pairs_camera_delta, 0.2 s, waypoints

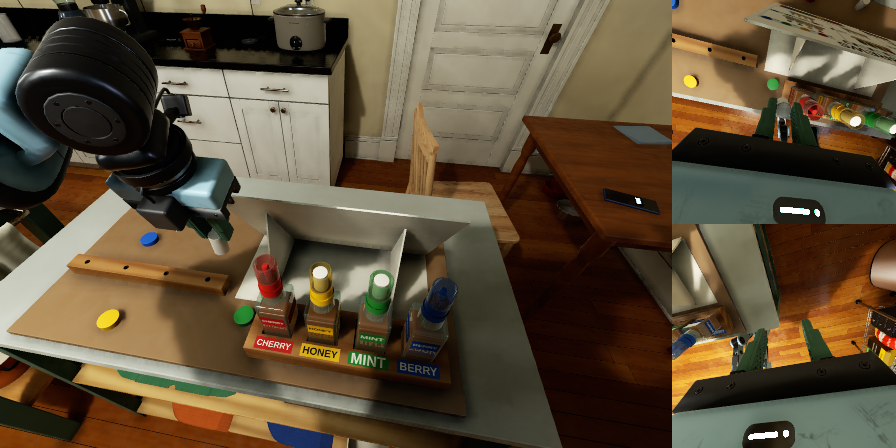R 438 35 322, 0 71 71, 99 11 -11, 49. L -165 7 386, 3 50 86, 99 11 -11, 21. Base. Head -1 45. Camera 574, 0 -71 -71

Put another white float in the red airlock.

R: position x=+0 y=+0 z=+1 rotation rx=-0.7 ry=+0.1 rz=+0.1 | L: position x=+61 y=+6 z=-15 rotation rx=+0.0 ry=-0.4 rz=-0.4 grip=-5 | base forward=+0 left=+0 turn_left=+0.0 | head pan=+0.3 tilt=-0.1
